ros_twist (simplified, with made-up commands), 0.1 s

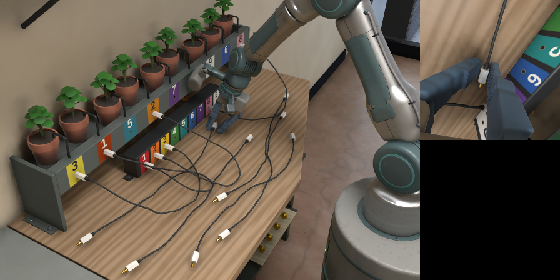R 607 -120 15, 37 10 -92, 89 23 38, 18. Base. Camera -8 1009 886, 39 -71 -58, -87 -49 1

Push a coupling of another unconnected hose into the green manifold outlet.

twist: {linear: {x: 0.002, y: 0.000, z: -0.003}, angular: {x: 0.00, y: 0.01, z: 0.03}}
gripper: {position: 0.000}
cmd_vel: {linear: {x: 0.000, y: 0.000}, angular: {z: 0.00}}
